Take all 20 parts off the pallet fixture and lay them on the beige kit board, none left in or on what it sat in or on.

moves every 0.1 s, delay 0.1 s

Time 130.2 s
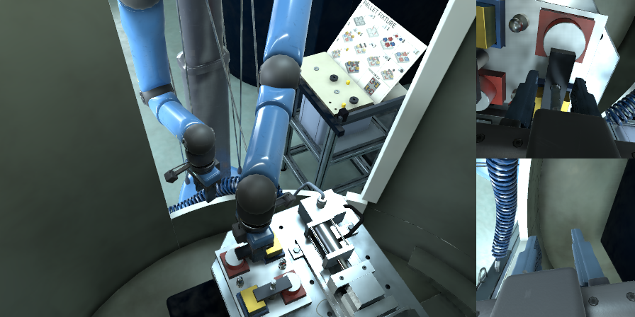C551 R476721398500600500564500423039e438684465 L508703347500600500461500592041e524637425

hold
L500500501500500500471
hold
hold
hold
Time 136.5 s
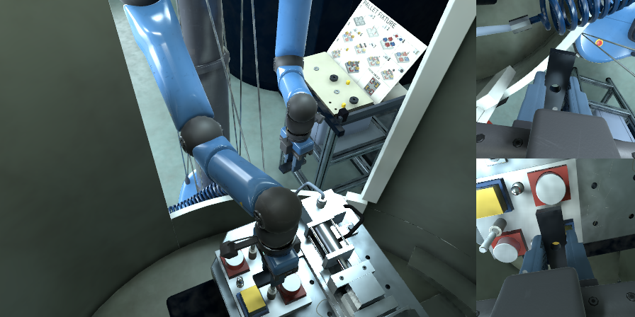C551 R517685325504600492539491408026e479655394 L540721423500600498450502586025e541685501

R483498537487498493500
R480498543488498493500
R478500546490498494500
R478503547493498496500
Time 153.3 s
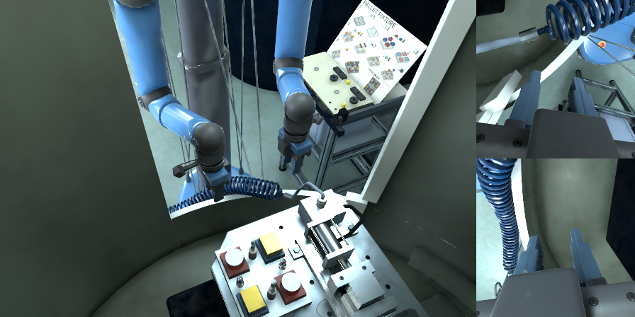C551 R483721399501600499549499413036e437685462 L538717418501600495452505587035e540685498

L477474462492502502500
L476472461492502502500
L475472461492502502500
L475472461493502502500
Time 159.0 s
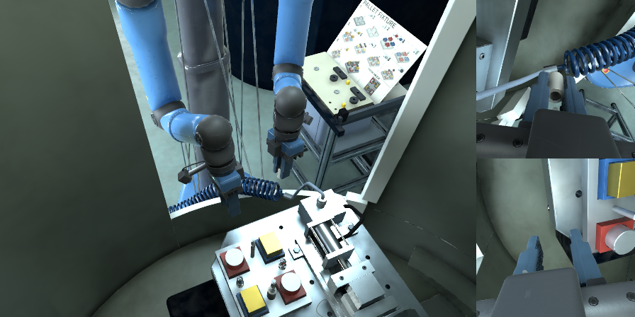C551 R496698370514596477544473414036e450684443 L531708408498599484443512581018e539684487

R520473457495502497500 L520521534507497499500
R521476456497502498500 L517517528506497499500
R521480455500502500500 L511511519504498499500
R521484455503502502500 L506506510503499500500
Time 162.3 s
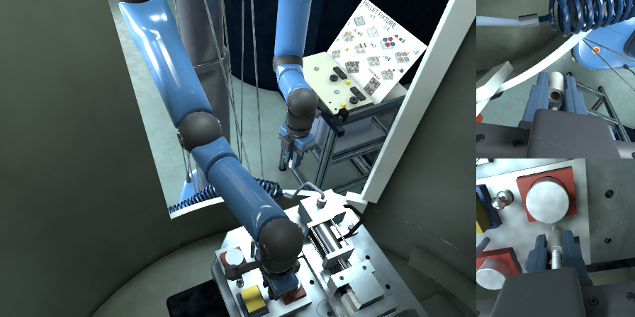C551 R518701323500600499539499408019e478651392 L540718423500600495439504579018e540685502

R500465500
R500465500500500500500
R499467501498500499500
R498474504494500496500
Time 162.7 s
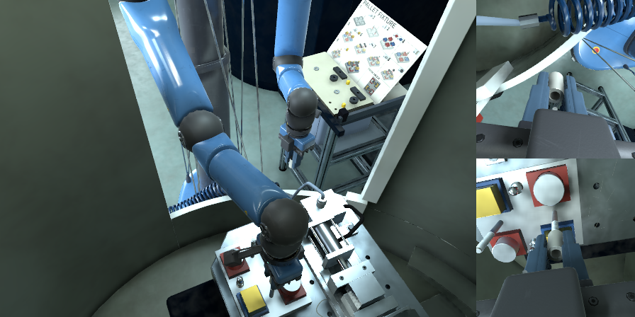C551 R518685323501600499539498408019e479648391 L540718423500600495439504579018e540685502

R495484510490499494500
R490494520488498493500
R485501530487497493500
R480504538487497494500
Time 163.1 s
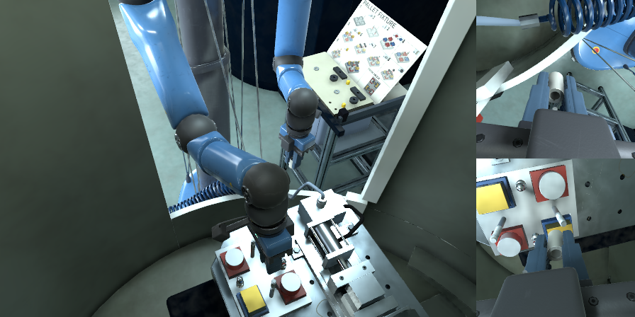C551 R515679329510598483540480411019e475658398 L540718423499600495439504579018e540685502

R478506544489496495500
R477508546492496496500
R477510546495496498500
R476515545498496500500
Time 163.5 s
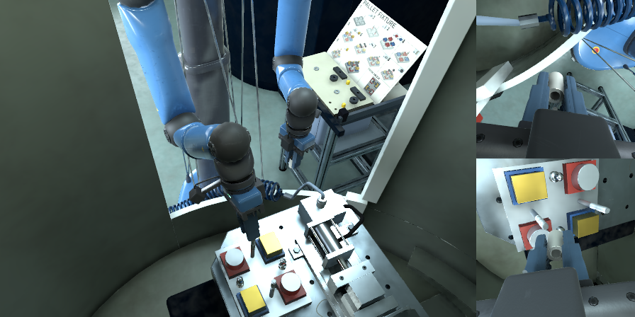C551 R505682348518593468543463417019e464675419 L540718423500600495439504579018e540685502

R476521544500496502500
R476526542503496504500
R476530540505496505500
R476533539507496506500
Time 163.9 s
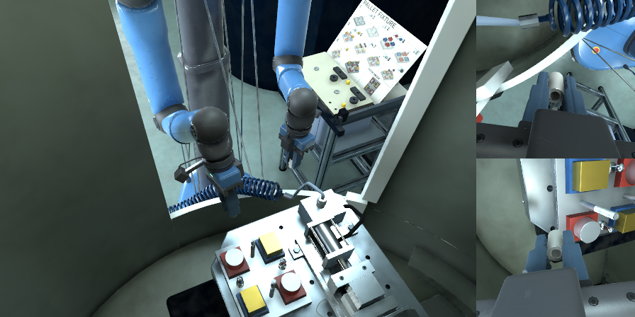C551 R494691367517594471549466420019e453683438 L540718423500600495439504579018e540685502

R476535538509496506500
R476535537509496506500
R476534537510496507500
R478530534510496507500
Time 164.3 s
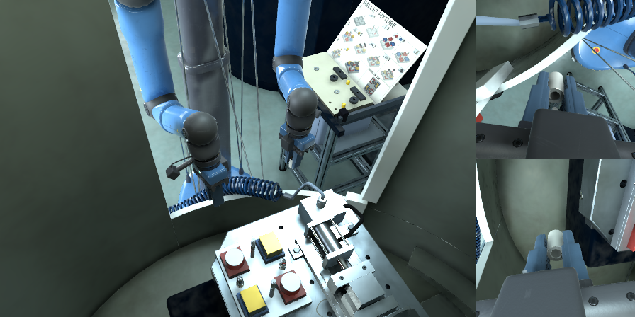C551 R484707384510598484556481420019e443685454 L540718423500600495439504579018e540685502

R482525529508497505500
R487518520506498503500
R492511512503499502500
R497505506
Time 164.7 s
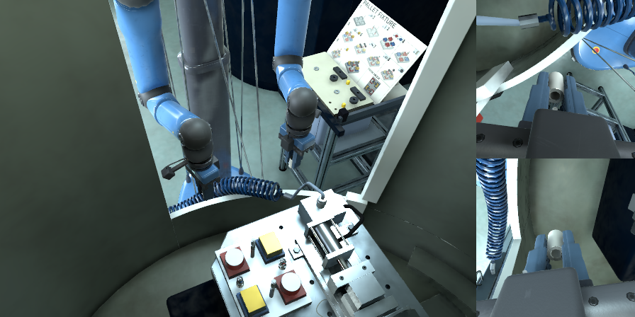C551 R477717395503600495561494421019e437684464 L540718423500600495439504579018e540685502

R499501502501500501500
hold
R500499499500500500500
hold
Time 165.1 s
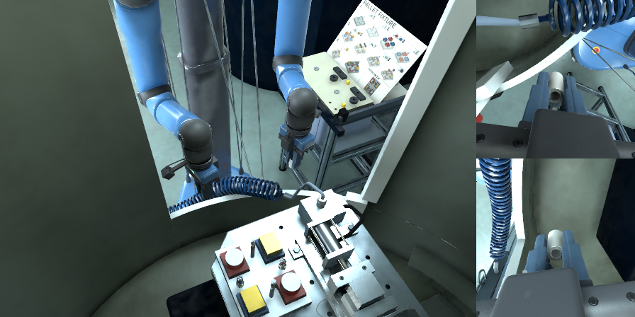C551 R476718396502600496561495421019e437684465 L540718423500600495439504579018e540685502

hold
B499501502
B497504511
R501500501 B494509525
B491514538
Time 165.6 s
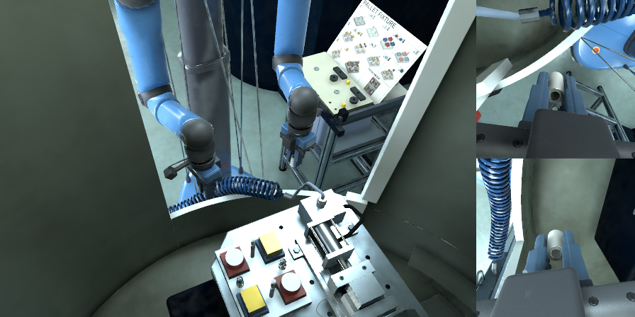C551 R479718397503600496563495422019e438684465 L542718426500600495437504578018e540685504

B487519549
B484522559
B483524566
B482525571
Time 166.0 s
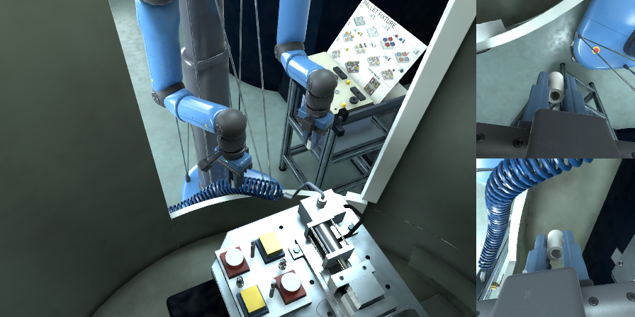C551 R500718407503600496574495433019e447684467 L558718446500600495425504566018e543685520

B481526572
B481525570
B483524567
B485521560
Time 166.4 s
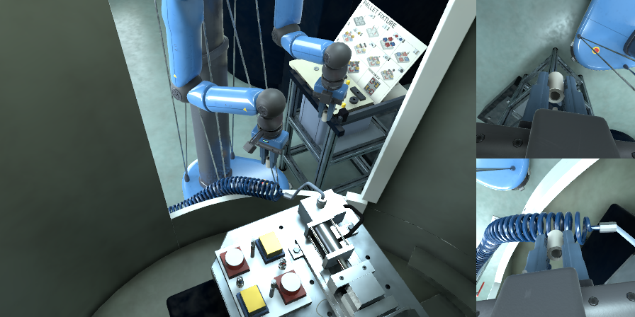C551 R525718426504600497587495451019e460684472 L573718476502600495413504548018e542685546

B487518550
B490514539
B494510527
B497505513
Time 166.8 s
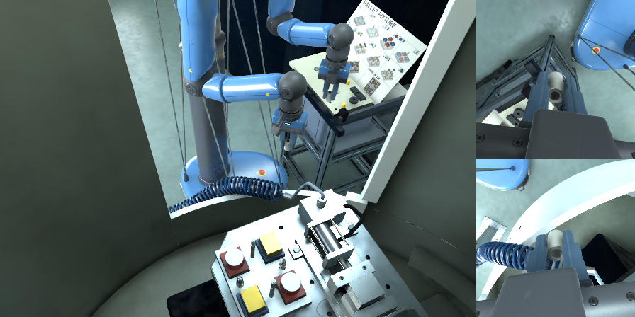C551 R539717442504600497593495464019e469684478 L579718498502600495407504535018e538685563

B498503508
B497507516
B495513529
B493519542
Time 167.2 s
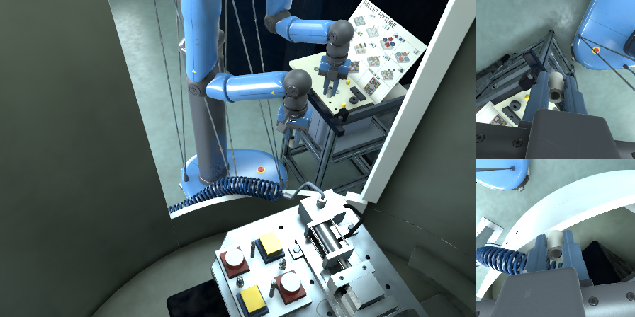C551 R543718445505600498595495469019e472684480 L581718504503600496405504531018e537685568

B491523553
B489527562
B487530568
B486530571
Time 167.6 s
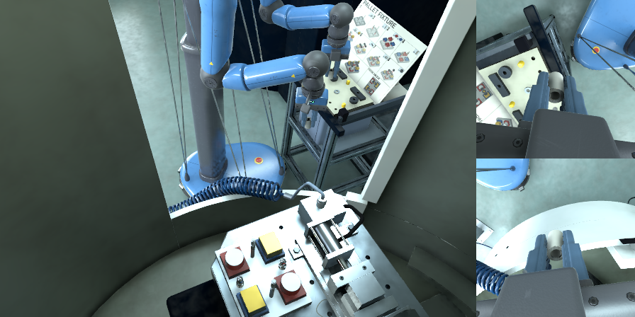C551 R559718468505600499599495486019e481684488 L586718532503600496401504514018e532685585

B486529571
B487528568
B489526562
B491522553
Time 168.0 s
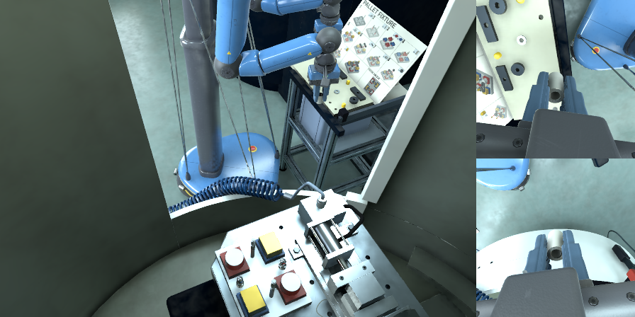C551 R572718498505600499600495507019e492684501 L584718566504600497400504492018e520685607

B493518542
B495513529
B498506515
hold
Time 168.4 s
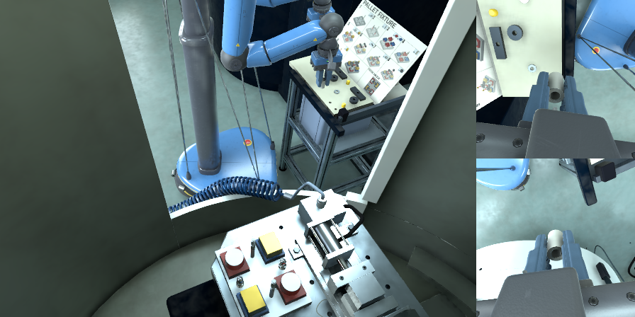C551 R576717515505600500598495519019e497684510 L581718585505600497402504481018e511685619

L500500497501500500500
hold
hold
hold
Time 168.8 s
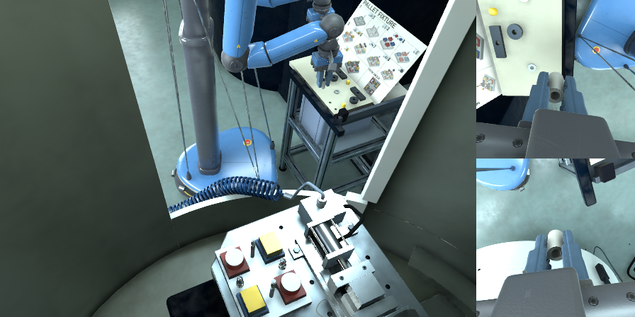C551 R576718514505600500598495519019e498684510 L581718583505600498402504481018e510685619

hold
hold
hold
hold
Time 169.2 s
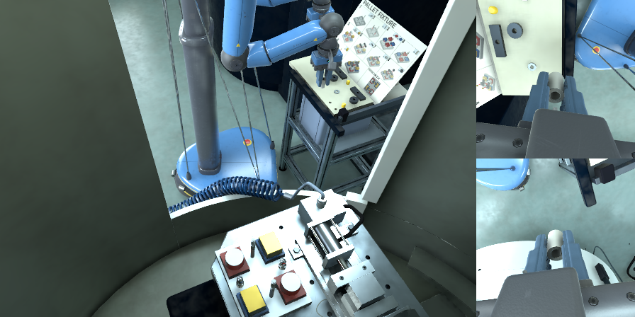C551 R576717515505600500598495519019e498684510 L581718584505600498402504481018e510685619

R501500500 L500500500
R502501504 L501503504500499500500
R504503510500499500500 L502506510
R509506518500498500500 L503512518500497501500
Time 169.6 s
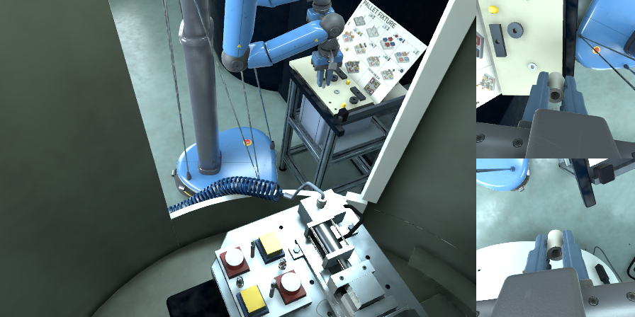C551 R577718517505600500598495519019e499684510 L581719586504600498402504480018e510685620

R514510525500498501500 L505518526501495501500
R519513533500497501500 L508523533501494501500
R522514538500496501500 L509526538501494501500
R523515540501496501500 L509527541501494501500
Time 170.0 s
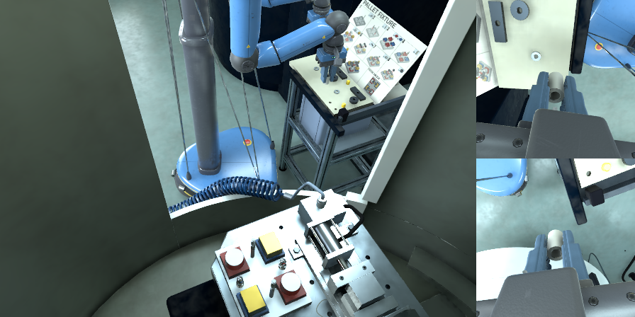C551 R584723528504600500597497523019e505685510 L584727598503600498404502473018e507685620

R523516541501496500500 L509527541501493501500
R523516541500496500500 L507524535501494501500
R523515541500496501500 L506519529501495501500
R523515541501496501500 L504513520
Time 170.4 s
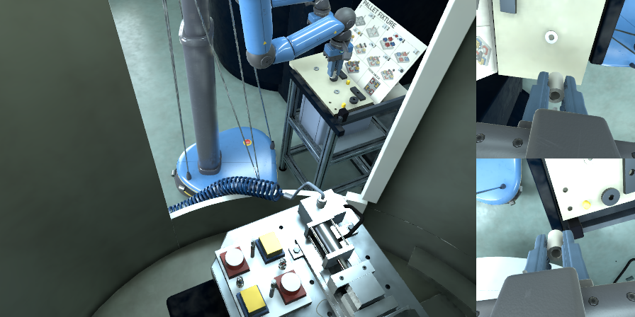C551 R594730547502600499596498529019e519685514 L587739614500600499407500464018e507685619

R524515541501496500500 L503508512501498500500
R524515540501496500500 L502504505
R523515539501496500500
R520513535500497500500 L499499500
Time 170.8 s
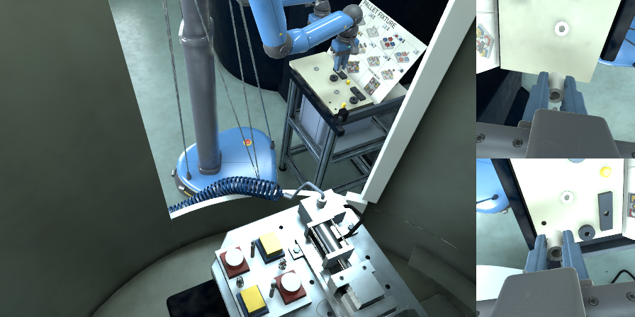C551 R605737565501600500594499535019e533681524 L588742619500600500408500461018e508685619

R516510528500497500500
R511507519
R506504511501499500500 L500500500
R503501505
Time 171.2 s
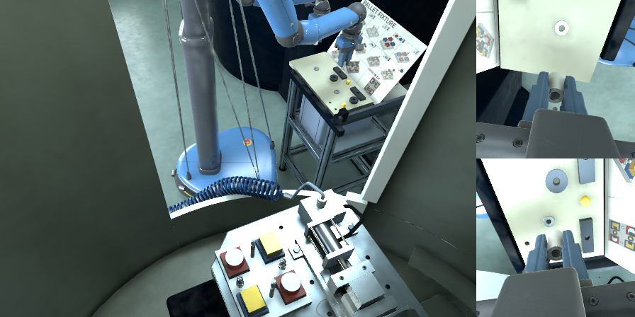C551 R611742576500600500592500538019e543676532 L588742619500600500408500461018e508685619

hold
hold
hold
R500504500 L500504500
R500510500 L500509500
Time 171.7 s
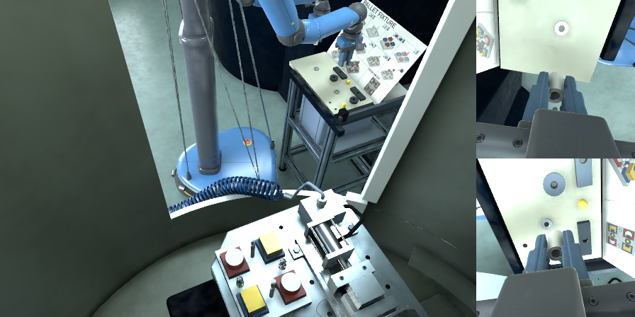C551 R612742576500600500592500539019e544675533 L588742619500600500408500461018e508685619

R500518500 L500518500
R500526500 L500525500
R499531500499500501500 L500530500
R500532500 L500532500
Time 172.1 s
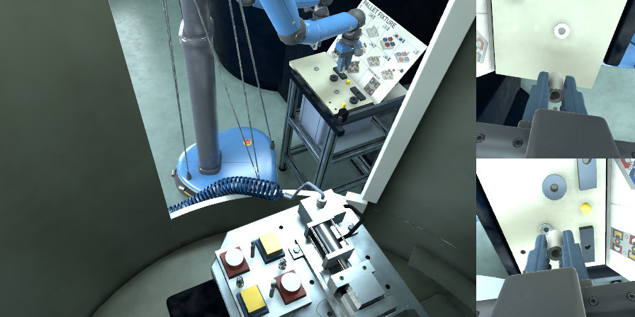C551 R612750576500600500592500539019e546674534 L588750619500600500408500461018e509685619

R500531500 L500532500
R500528500 L500529500
R500522500 L500522500
R500516500 L500515500
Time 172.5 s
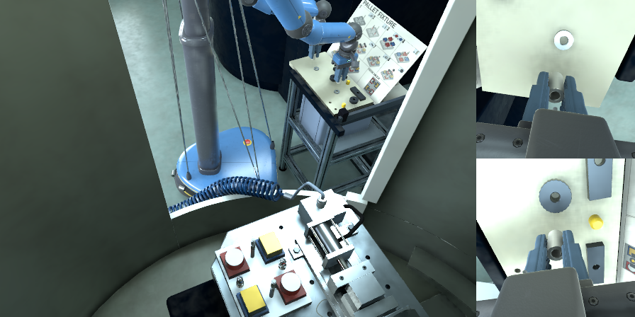C551 R611765576499600499592501539019e553669539 L588765619500600500408500461018e512685619

R500510500 L500510500
R500506500 L499507500
R499504500 L499504500
hold
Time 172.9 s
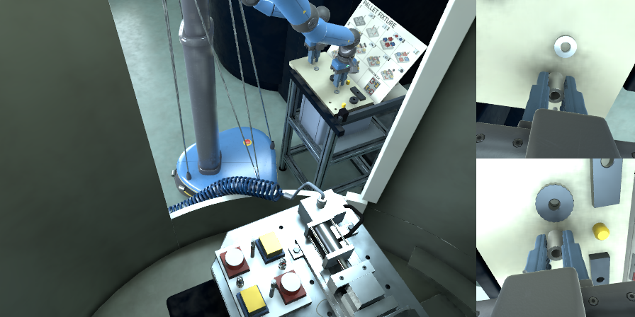C551 R612769576499600499592501539019e556667541 L588769619500600500408500461018e513685619

hold
R499502500500500500515 L500500500500500500515
hold
hold
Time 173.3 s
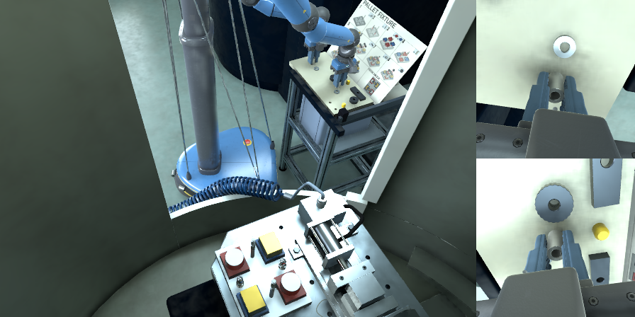C551 R612769577500600499592500538019e556667541 L588770619500600500408500461018e513685619

hold
hold
L500500500
R500498500 L500499500
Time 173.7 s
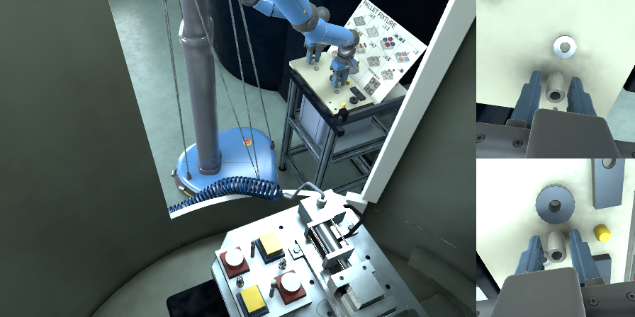C551 R611770577500600499592500538034e556667541 L588770619500600500408500461033e512685619

R500494500 L500494500
R500489499 L500488500
R499480499 L499478499
R498471497 L498469497
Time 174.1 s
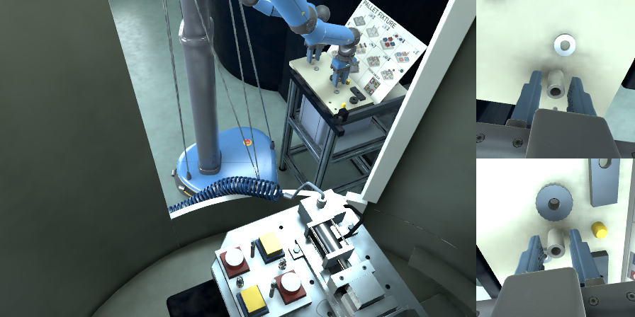C551 R612767577500600499592500539034e553669539 L588767619500600500408500461033e512685619

R490469486500501500500 L493464487500502500500
R481472474500502500530 L487463475500504501525
R476476466500503501500 L483464468500505501500
R475478462500503501500 L481466466500505500500
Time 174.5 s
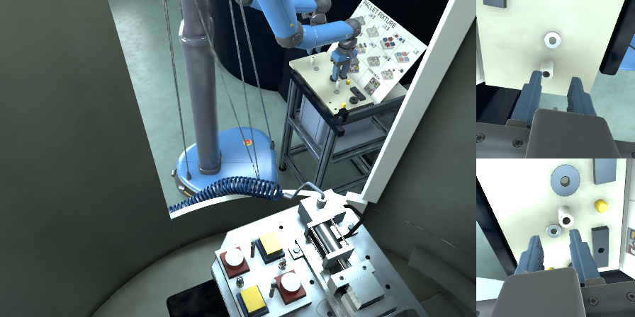C551 R607755571500600500593500537034e541677530 L586752613500600500407500464033e506685619

R474479462500503500500 L481466465500505500500
R474480463500503500500 L482467465500505501500
R474480462500503501500 L481467466500505501500
R474480462499503501500 L482467467499505501500
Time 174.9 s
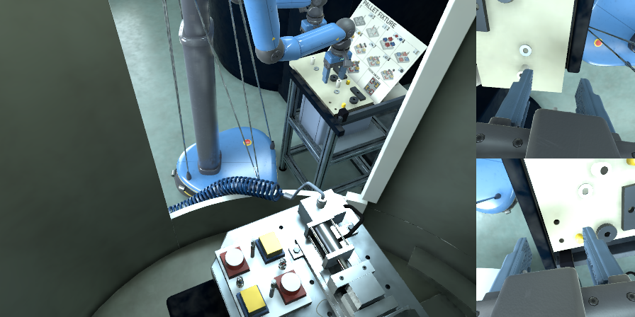C551 R596745554500600500595500533064e524684518 L577737598500600501404501471058e501684622

R474480462499503500500 L484471470499504501500
R474480462500503500500 L487476474500504501500
R474480462500504501500 L490483482
R474480462499504501500 L494490489
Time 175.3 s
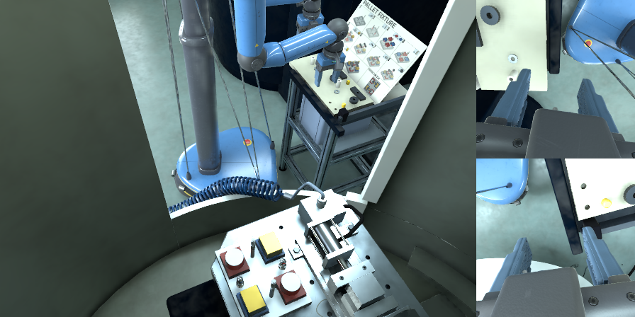C551 R585735538500600501596499528064e509685511 L570724585500600501402500478058e503685624

R474480463499503500500 L498496495499501500500
R475480464499503500500
R478482468 L500499500
R482486474500502501500
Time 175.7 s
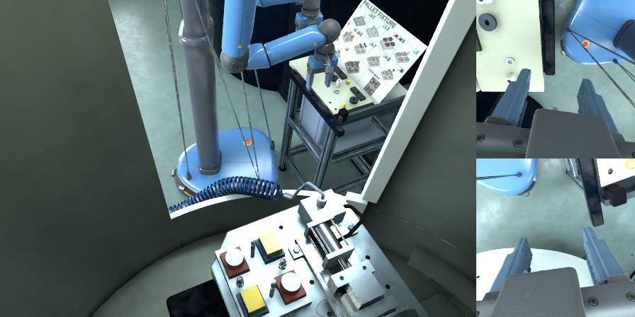C551 R573726521500600501597499523064e496684508 L569721582500600500402500479058e504685624

R488491481
R493495488499501500500 L500500500
R496498495
R499499499
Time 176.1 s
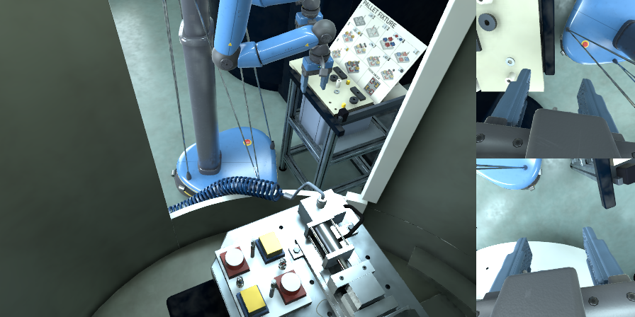C551 R567722513500600501598500521064e490683510 L569721582500600500402500479058e504685624

hold
hold
hold
B502497493
B505492481
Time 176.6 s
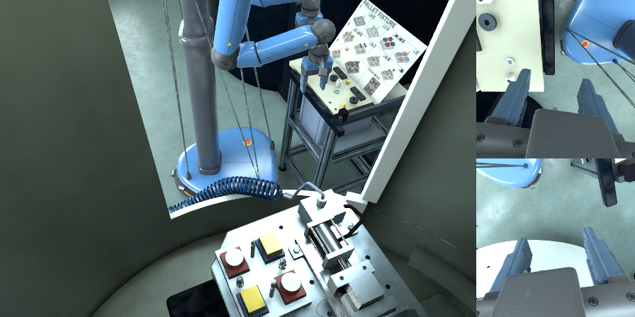C551 R567721512500600500598500521064e490683510 L569721582500600500402500479058e504685624

B507486467
B510481455
B512476445
B514473438
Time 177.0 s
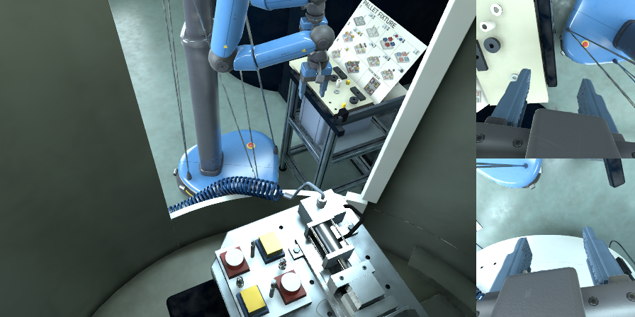C551 R564721500500600500599500511064e487683505 L573721570500600500401500489058e512685616

B515470432
B515469428
B515469428
B515470430
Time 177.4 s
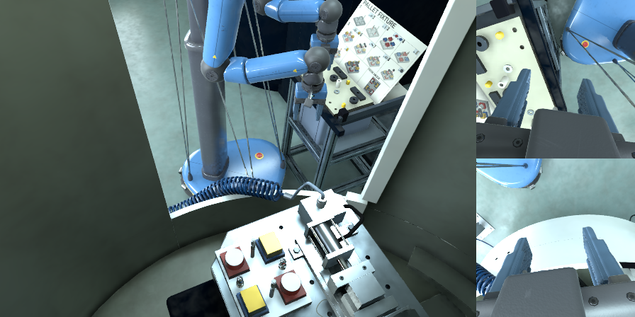C551 R555722472500600500600500491064e481683493 L578721539500600500400500509058e528685597

B514472435
B512476444
B510480454
B508485464
